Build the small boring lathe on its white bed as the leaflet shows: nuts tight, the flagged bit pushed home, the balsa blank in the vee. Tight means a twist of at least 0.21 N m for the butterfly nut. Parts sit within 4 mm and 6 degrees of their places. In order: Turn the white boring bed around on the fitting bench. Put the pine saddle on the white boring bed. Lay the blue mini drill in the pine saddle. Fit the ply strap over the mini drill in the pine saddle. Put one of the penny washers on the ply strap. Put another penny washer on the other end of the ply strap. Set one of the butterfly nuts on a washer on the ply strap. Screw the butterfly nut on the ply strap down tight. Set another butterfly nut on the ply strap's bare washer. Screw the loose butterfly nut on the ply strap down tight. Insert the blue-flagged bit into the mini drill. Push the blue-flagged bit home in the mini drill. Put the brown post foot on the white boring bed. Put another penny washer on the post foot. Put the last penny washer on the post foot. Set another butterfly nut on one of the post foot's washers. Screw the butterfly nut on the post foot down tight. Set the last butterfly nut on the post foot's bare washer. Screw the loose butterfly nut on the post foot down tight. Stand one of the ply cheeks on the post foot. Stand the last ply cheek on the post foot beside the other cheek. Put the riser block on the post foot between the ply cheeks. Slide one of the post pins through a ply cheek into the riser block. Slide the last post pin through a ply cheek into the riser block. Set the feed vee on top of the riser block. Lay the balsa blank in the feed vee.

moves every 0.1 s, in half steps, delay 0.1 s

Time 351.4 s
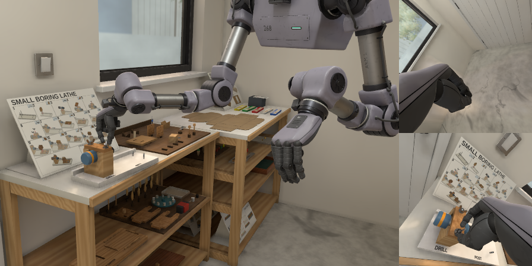C514 R424588549498600501419498559005t515532624i522561625m505544574r489540566l473538559e517547567 L553572438511599488586496550000t515459624i521449625m505450625r489449622l471448609e630551499

R496488502500380502500
R496492502498380500500t500499500
R496496500498380500500
R496498498498378500500
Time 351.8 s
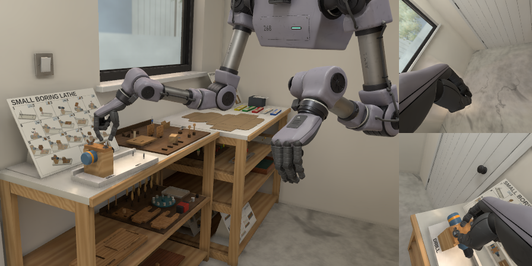C514 R424586549498600500403498477006t515532624i522561625m505544574r489540566l473538559e522552585 L553572438511599488586496550000t515459624i521449625m505450625r489449622l471448609e630551499

R496498498496378498500
R496496498496382498500
R496496498498382498500
R496498496498380498500
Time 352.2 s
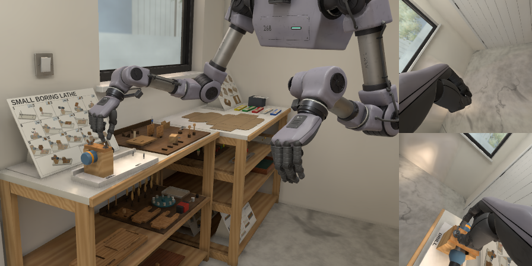C514 R423586549498600499456498410007t515531624i522561625m505544574r489540566l473538559e508547603 L553573438511599488586496550000t515459624i521449625m505450625r489449622l471448609e630551499

R496496496498380496500
R498496496498378496500
R500498496498386496500
R504508496498428496500
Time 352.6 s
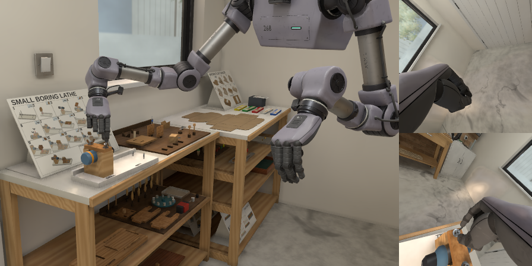C514 R422586548500600498539498408007t515531624i522561625m505544574r489540566l473538559e488536595 L553572438511599488586496550000t515459624i521449625m505450625r489449622l471448609e630551499

R504520498500470496500
R504520502
hold
R498498498
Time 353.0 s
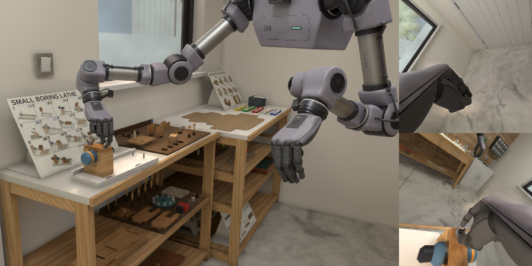C514 R423589548502600498559497419007t515531624i522561625m505544574r489540566l473538559e481529585 L553572438511599488586496550000t515459624i521449625m505450625r489449622l471448609e630551499

hold
hold
R500506502500548500500
R498510502502598502500
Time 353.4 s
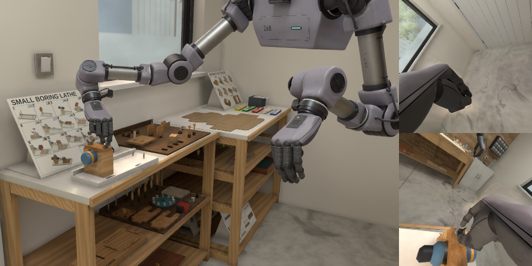C514 R423589547502600498557497418007t515531624i522561625m505544574r489540566l473538559e481529585 L553572437511599488586496550000t515459624i521449625m505450625r489449622l471448609e630551499

R505512508500620500500
R502502502498620500500
R502500504498622500500
R502500502498620502500i500499500
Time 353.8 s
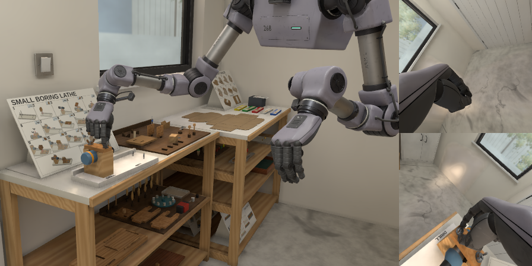C514 R423591549501600498476499403007t514531624i522562625m505544574r489540566l473538559e498543601 L553572438511599488586496550000t515459624i521449625m505450625r489449622l471448609e630551499

R504500502498622502500t501501500
R504500502500624502500
R504500502502624502500t501502500
R504500500502622502500i500499500
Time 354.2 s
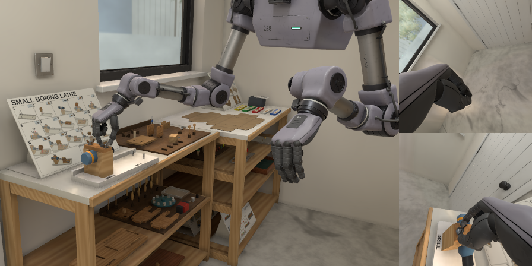C514 R423591549499600498410498456007t515531624i522562626m505544574r489540566l473538559e517551596 L553572438511599488586496550000t515459624i521449625m505450625r489449622l471448609e630551499

R504500500502622502500
R502500498504622502500
R502500498504622502500
R502500496504622500500i500499500
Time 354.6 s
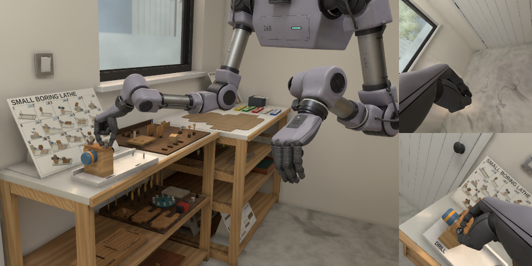C514 R424591549498600499409499540006t515531624i522562626m505544574r489540566l473538559e522551576 L553572437511599488586496550000t515459624i521449625m505450625r489449622l471448609e630551500

R502500496504622500500t501501500i500499500
R500496498504606500500
R500490500502524500500
R498484502502438500500
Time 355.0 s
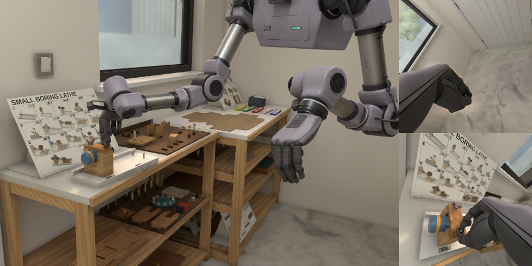C514 R424590548498600501462498592006t514531625i522561626m505544574r489540566l473538559e509542561 L553572437511599488586496550000t515459624i521449625m505450625r489449622l471448609e630551500

R502484506502392500500
R500482504500380500500i500501500
R496484504500380500500t499500500
R496488504500378502500
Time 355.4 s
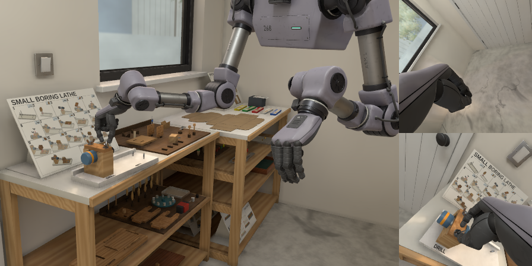C514 R424587549498600500408498540005t516532624i522561626m505544574r489540566l473538559e520549571 L553572437511599488586496550000t515459624i521449625m505450625r489449622l471448609e630551499

R496494502498380502500
R496498500498378500500t500499500
R496498498498380500500
R496498498498380498500
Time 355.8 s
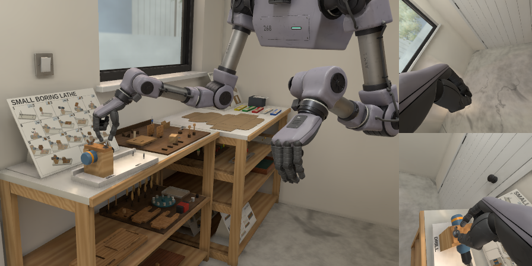C514 R423586549498600500410498456006t515532624i522562626m505544574r489540566l473538559e520552591 L553572438511599488586496550000t515459624i521449625m505450625r489449622l471448609e630551499

R496498498498378498500
R496496498496380498500
R498498498496380498500
R498498498498378496500
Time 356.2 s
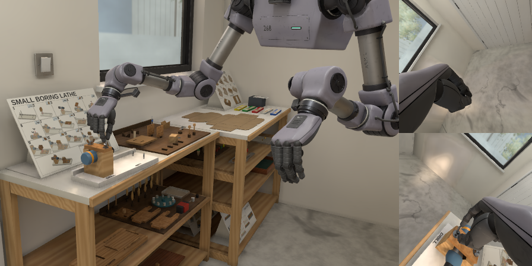C514 R423586548499600498475498403007t515531624i522562626m505544574r489540566l473538559e504545604 L553572438511599488586496550000t515459624i521449625m505450625r489449622l471448609e630551499

R498496496498378496500
R500496494498386496500
R502510496500426498500
R502522498500478498500
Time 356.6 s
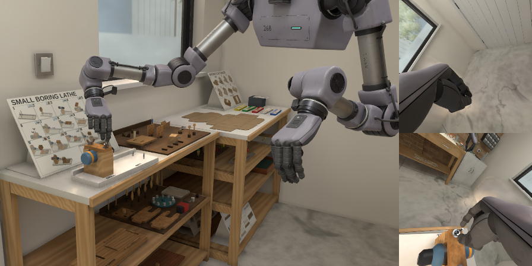C514 R423586548501600497554497416007t515531624i522562626m505544574r489540566l473538559e484532590 L553572437511599488586496550000t515459624i521449625m505450625r489449622l471448609e630551500

R502524504502538498500
R500516504502584498500
R502510506500606500500
R502504504498610500500
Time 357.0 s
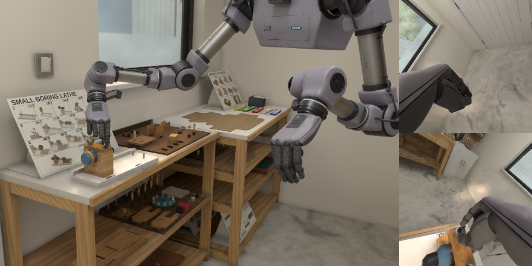C514 R423591548501600499523498403007t515531624i522562626m505544574r489540566l473538559e487535593 L553572438511599488586496550000t515459624i521449625m505450625r489449622l471448609e630551499

R502500502498610500500
R502500502498610500500t501501500
R502500502500612502500i500499500
R502500500500612502500
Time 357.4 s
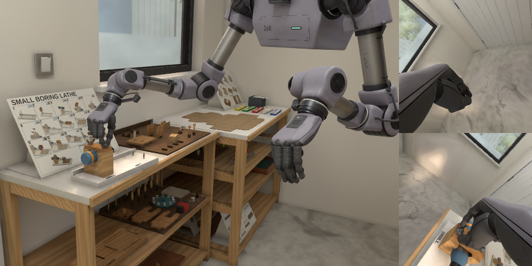C514 R423591549500600498448498415007t514531624i522562626m505544574r489540566l473538559e506546603 L553572438511599488586496550000t515459624i521449625m505450625r489449622l471448609e630551499

R504500500500612502500i500498499
R504500500500612502500
R502500500502608502500
R502500498502610502500
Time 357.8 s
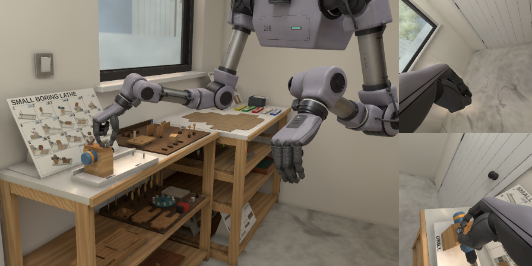C514 R424591549498600498403498477007t515531625i522562625m505544574r489540566l473538559e521552591 L553572438511599488586496550000t515459624i521449625m505450625r489449622l471448609e630551499

R502498498502610502500
R502498498502604502500
R502498498502570502500i500499500
Rt501502499
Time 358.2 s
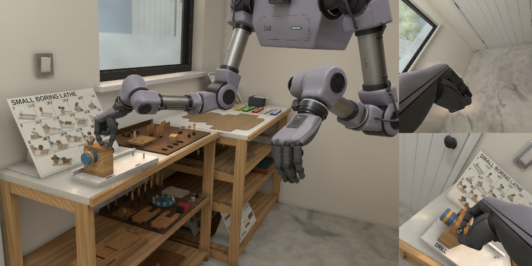C514 R424591549497600500413498549006t515531625i522561625m505544574r489540566l473538559e522550574 L553572437511599488586496550000t515459624i521449625m505450625r489449622l471448609e630551500

hold
hold
R498498500502504498500i500499500
R500498500500516498500t501506499i500494499r500500499
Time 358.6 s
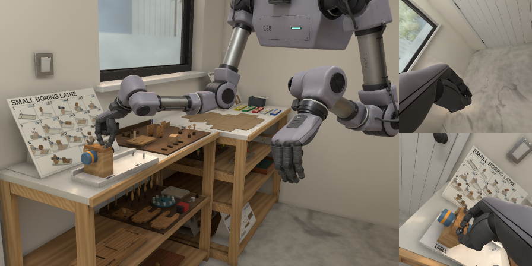C514 R424591549497600501415497553006t515532624i522561625m505544574r489540566l473538559e520549571 L553572438511599488586496550000t515459624i521449625m505450625r489449622l471448609e630551499

R500498500500532500500t501512497i499488496m500500497r500500497l500500498
R500498500500540500500t501510497i499490496
R500498498500540500500t501505499i500494498m500500497r500500497l500500497
R502500498500540500500t501501500i500499500m500500497r500500497
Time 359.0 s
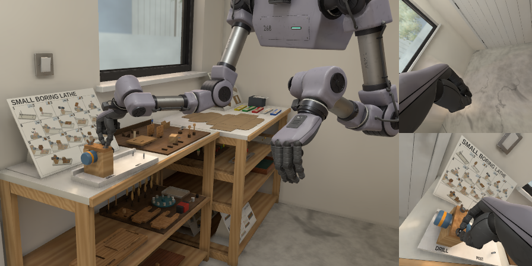C514 R424590549498600501429498571000t514539622i521554623m505544571r489540563l473538558e517547568 L553572438511599488586496550000t515459624i521449625m505450625r489449622l471448609e630551499

R502500498502540500500t501498501i500502501m500500497l500500498
R502500498502540498500m500500497r500501498l500501498
R500500498500540498500
R500502500500540500500
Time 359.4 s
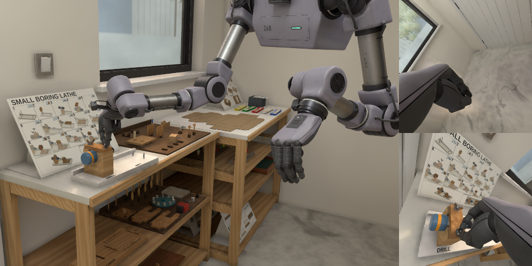C514 R424590548498600502452497588000t514538623i521555624m505544568r489540560l473538555e511543563 L553572438511599488586496550000t515459624i521449625m505450625r489449622l471448609e630551499

R500502500500538500500t501496501i500504501m500500502r500500501l500500501
R500500500500524500500m500500503r500500503l500499502
Rm500500504r500500504l500499503
hold
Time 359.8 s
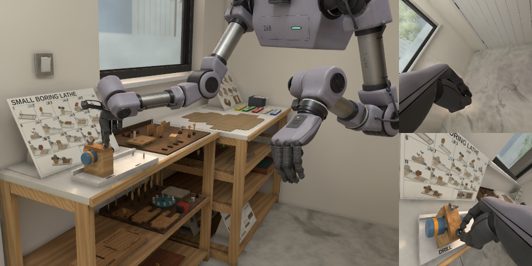C514 R424590549498600502473497596000t514536623i521558624m505544570r489541562l473538556e505539559 L553572438511599488586496550000t515459624i521449625m505450625r489449622l471448609e630551499

R500500498t501501500i500498500r500500501
Rt501503500m500500499r500500499l500501499
Rm500500498r500500498l500501498
R500498500500476500500t501501500l500500499
R500492500500436500500t501499500i500501500m500500501r500500501l500499501
R500486504500406500500t501496500i500504500m500500504r500499503l500499503
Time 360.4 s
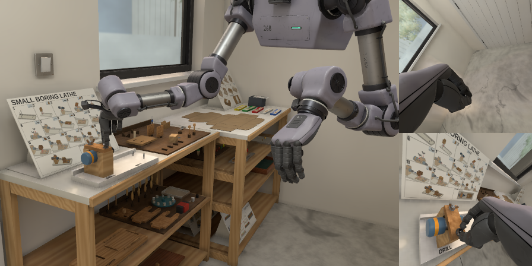C514 R424590548498600502467497594000t514536624i521557625m505544570r489541562l473538556e507540560 L553572437511599488586496550000t515459624i521449625m505450625r489449622l471448609e630551499

R498484504500396500500t500495501i500505501m500500504r500499504l500500503
R498484504500392500500m500500503l500500502
R498486504500392502500
R496490504498392502500
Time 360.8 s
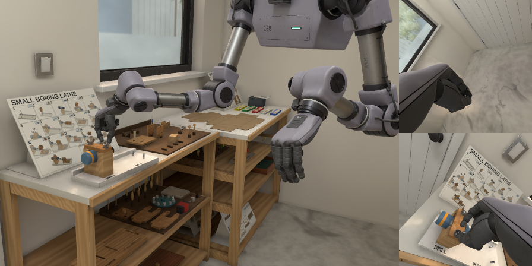C514 R424587549498600501413498549006t515532624i522561626m505544574r489540566l473538559e520549571 L553572438511599488586496550000t515459624i521449625m505450625r489449622l471448609e630551499

R496496502498390500500
R496498500498392500500
R496498500498392500500
R496498500498390500500
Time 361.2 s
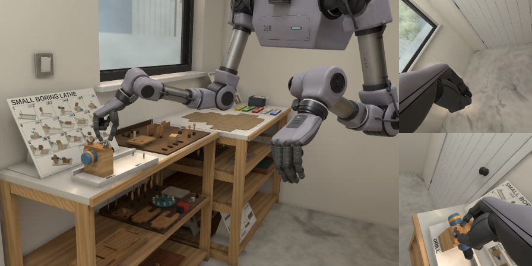C514 R423586549498600500403498474006t515531625i522562626m505544574r489540566l473538559e521552588 L553572438511599488586496550000t515459624i521449625m505450625r489449622l471448609e630551499

R496498500498390500500
R498498498498390498500
R498498498498392498500
R498498498498392498500
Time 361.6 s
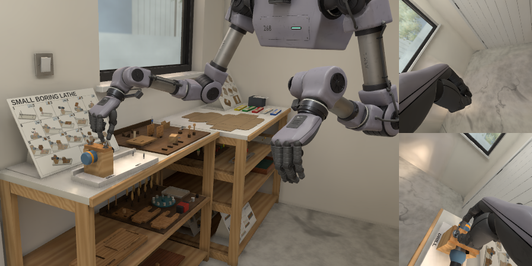C514 R423586549499600499450499413006t515531625i522562626m505544574r489540566l473538559e507547603 L553573438511599488586496550000t515459624i521449625m505450625r489449622l471448609e630551499

R498498498498392496500
R498498498498392496500
R498496496498390498500
R502504496500416498500
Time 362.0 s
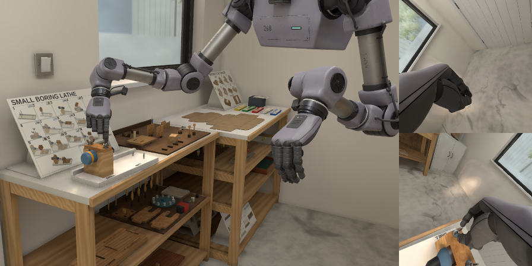C514 R423586548500600498525498403006t515531625i522562626m505544574r489540566l473538559e489537596 L553572438511599488586496550000t515459624i521449625m505450625r489449622l471448609e630551499

R502516496500454498500
R504526502502500498500
R502522504502536498500
R500512502500556500500
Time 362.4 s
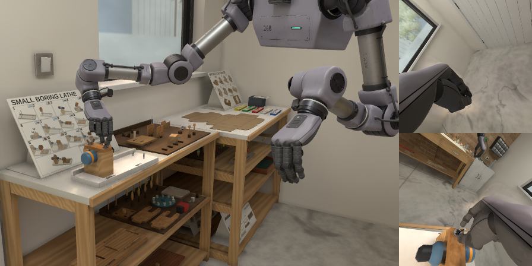C514 R423589548502600498558497418006t515531625i522562626m505544574r489540566l473538559e482530586 L553572437511599488586496550000t515459624i521449625m505450625r489449622l471448609e630551499

R500504502500562500500
R500500502500548500500
R500500500498526500500
hold
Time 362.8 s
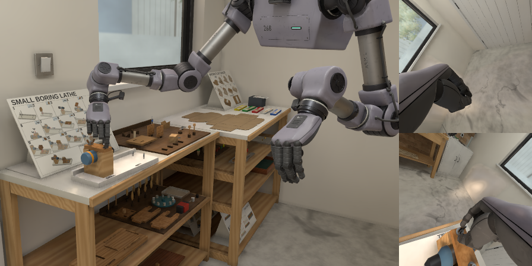C514 R423591548501600498522498403007t515531625i522562626m505544574r489540566l473538559e490537595 L553572438511599488586496550000t515459624i521449625m505450625r489449622l471448609e630551499

hold
R500500500500502500500t501503500i500499500
R500498502500516500500i500498500
R500498502500530500500
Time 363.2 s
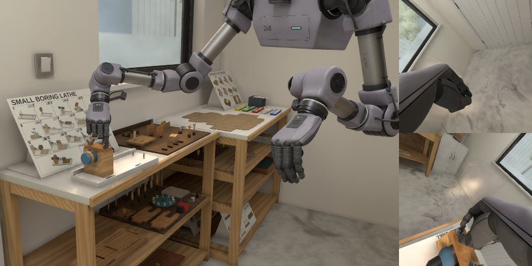C514 R423591548501600497519497402007t514531625i522562626m505544574r489540566l473538559e491538596 L553572438511599488586496550000t515459624i521449625m505450625r489449622l471448609e630551499

R502498502500538500500t501502499i500497499
R500500500500540500500t501502499
R500500500500540500500
R500500500500540500500i500497499
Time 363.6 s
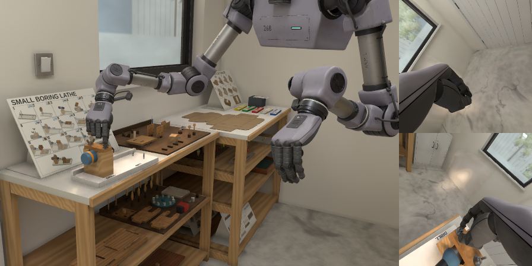C514 R423590548501600498494498400005t514532625i522561626m505544574r489540566l473538559e497542601 L553572438511599488586496550000t515459624i521449625m505450625r489449622l471448609e630551499

R500500502500540500500t502503499
R500500502500540502500
R500498502500540502500
R502500500500540500500i500497500
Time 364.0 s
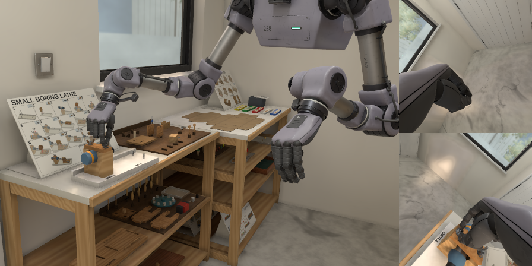C514 R423590549500600497465498406005t514532624i522560625m505544574r489540566l473538559e504545603 L553572438511599488586496550000t515459624i521449625m505450625r489449622l471448609e630551499

R500500500500540500500
R500498500500540500500t503503499
R502500502500540500500
R502500502500540502500i500497499
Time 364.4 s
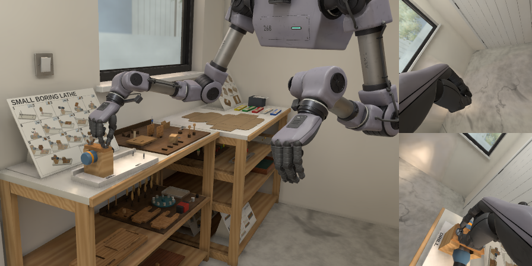C514 R423590549499600497440497420005t514532624i522560626m505544574r489540566l473538559e510548602 L553572438511599488586496550000t515459624i521449625m505450625r489449622l471448609e630551499

R502500500502540502500t504504500
R500500500502540500500
R500500500500540500500
R502500500500542500500i500496498
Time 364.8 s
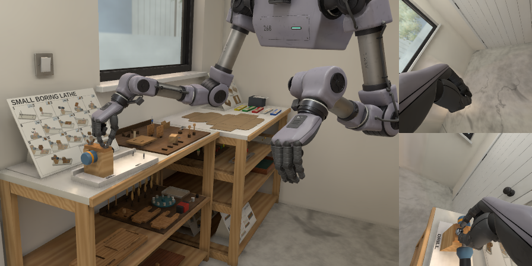C514 R423590549498600498420497441005t514532624i522560626m505544574r489540566l473538559e516551597 L553572438511599488586496550000t515459624i521449625m505450625r489449622l471448609e630551499

R502500500500542500500
R500500500502538500500t505504499
R500500500502530500500
R500500500500520500500
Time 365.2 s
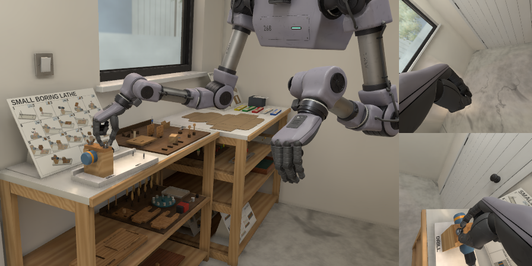C514 R423590549498600498406497466005t514533625i522561625m505544574r489540566l473538559e521552591 L553572438511599488586496550000t515459624i521449625m505450625r489449622l471448609e630551499

R500500500500514500500t506505499
R500500500500514500500
R500498500502514500500t507505499
R500498500502514500500
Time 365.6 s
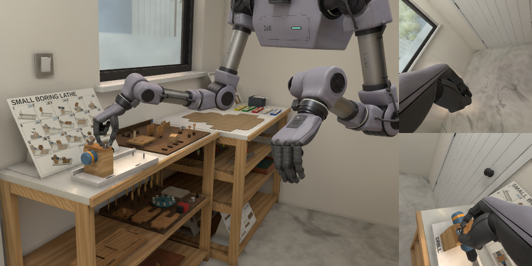C514 R423590549498600498403497477005t513532624i522560625m505544574r489540566l473538559e522552588 L553572438511599488586496550000t515459624i521449625m505450625r489449622l471448609e630551499

R500500500500516502500
R500500500500516502500i499495499
R500500500500514500500
R500500500500514500500t508505499
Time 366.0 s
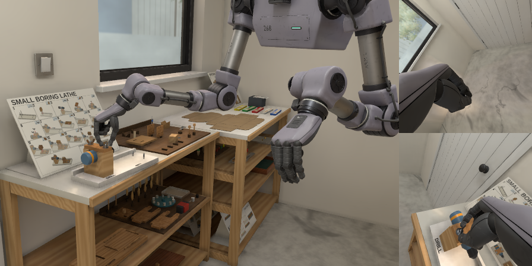C514 R424590549497600499401497487005t514533624i522561625m505544574r489540566l473538559e523552586 L553572438511599488586496550000t515459624i521449625m505450625r489449622l471448609e630551499

R500500500500500500500
R500500500500494500500
Rt508506499
hold
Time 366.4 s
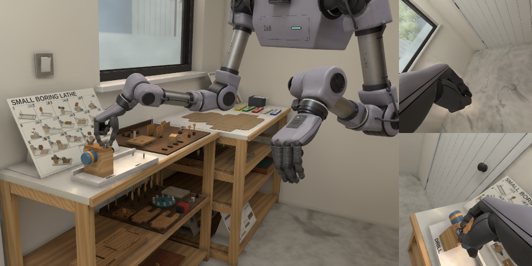C514 R423590549497600499401497488005t515532625i522560626m505544574r489540566l473538559e523552585 L553573438511599488586496550000t515459624i521449625m505450625r489449622l471448609e630551499

Rt508506498
Ri500495499
R500500500500514500500
R500500500500530500500
R502500500500540500500i500494498
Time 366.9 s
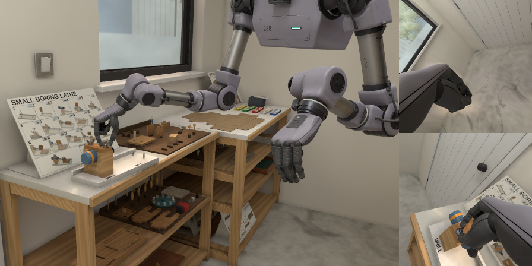C514 R424590549497600499401497489004t515533624i522560626m505544574r489540566l473538559e523552585 L553573438511599488586496550000t515459624i521449625m505450625r489449622l471448609e630551499

R502500500500540500500
R500500500502528500500t508507499
hold
hold
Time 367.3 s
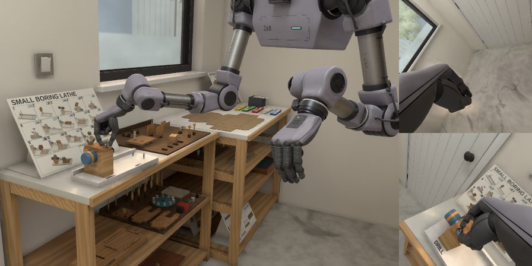C514 R424590549497600500401497516005t514532624i522560626m505544574r489540566l473538559e523552579 L553572437511599488586496550000t515459624i521449625m505450625r489449622l471448609e630551499

hold
R500500500
hold
R500500500500494500500t509505498i500497498
R500500500500476500500
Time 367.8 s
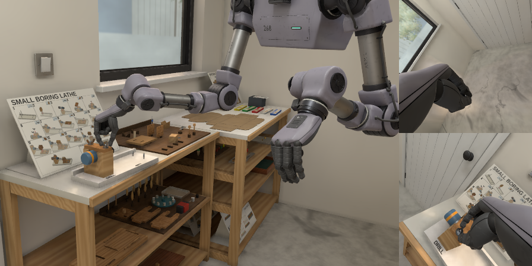C514 R424590549497600500401497515005t514532625i522560626m505544574r489540566l473538559e523552579 L553572438511599488586496550000t515459624i521449625m505450625r489449622l471448609e630551499

R498496500500456500500
R498488500498442500500i500497499
R498474498498444500500t506503499
R498458498498462500500t504503499i500498499
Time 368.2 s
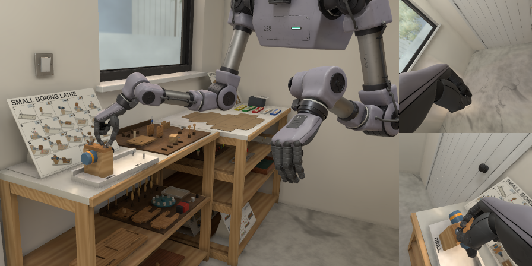C514 R424589549497600499402497481004t520533624i522560625m505544574r489540566l473538559e523552586 L553573438511599488586496550000t515459624i521449625m505450625r489449622l471448609e630551499

R498458498500482500500t501502499i500501500
R500476500500494500500t494497501i500503501
Rt493496501i500503501
Rt494496501i500502501
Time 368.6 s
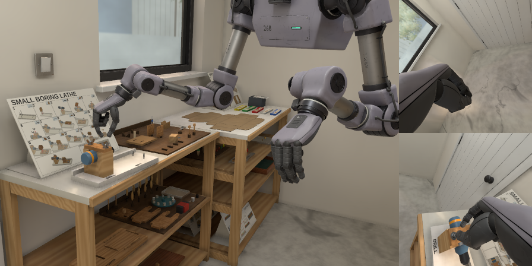C514 R423583549497600499405497469003t519534624i522560625m505544574r489540566l473538559e520552590 L553572437511599488586496550000t515459624i521449625m505450625r489449622l471448609e630551499

hold
hold
hold
Rt500496501i501505501
Rt499485503i501517503
